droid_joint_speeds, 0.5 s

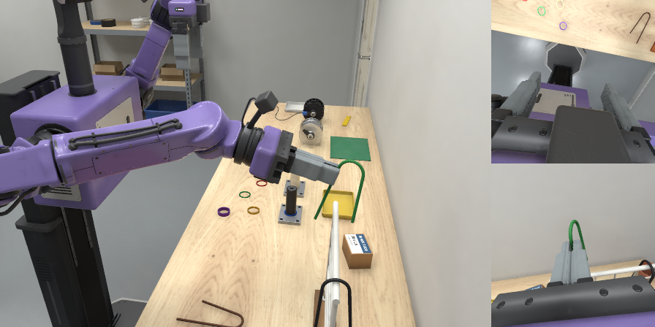R joints 146 62 46 104 43 45 52, 668 -334 345, 96 -1 -28, -1 -100 0, 4. L joints 150 1 81 61 89 146 -172, 356 -46 449, 0 0 -100, 0 -100 0, 94. Torso joints 696. Camera 642 -932 670, -16 87 -47, 98 18 -1

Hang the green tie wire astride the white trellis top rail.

[-0.04, -0.02, 0.01, -0.02, -0.06, -0.03, 0.08, 1.00, 0.00, 0.00, 0.00, 0.00, 0.00, 0.00, 0.00, 0.00, 0.000]
